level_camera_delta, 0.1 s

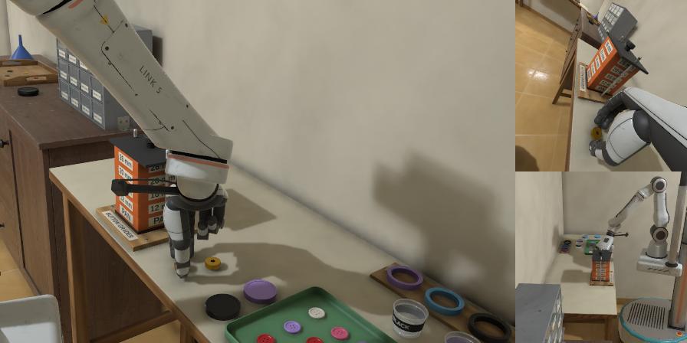R -96 504 788, 2 100 3, -15 -2 99, 37, tips 22 37 177, 34 95 178, 9 96 178, -14 57 94, -30 56 84. Base. Camera 1331, 3 38 93, 100 -9 0

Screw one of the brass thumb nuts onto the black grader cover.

R500506499500500500501t500500500m500499500r500500500l500500500
